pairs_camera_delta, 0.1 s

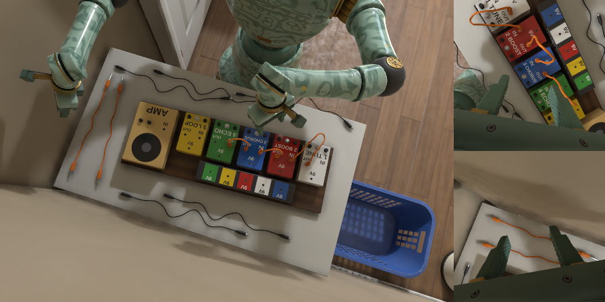R -478 -138 948, -48 29 83, -26 -95 19, 58. L 119 -74 896, 10 35 93, -84 53 -11, 58. Base. Camera 1944, 0 -17 -98

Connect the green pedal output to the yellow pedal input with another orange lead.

R: position x=+0 y=+1 z=+1 rotation rx=+0.1 ry=+0.0 rz=+0.0 | L: position x=-1 y=+1 z=+0 rotation rx=+0.1 ry=+0.0 rz=+0.0 | base forward=+15 left=+4 turn_left=-0.4
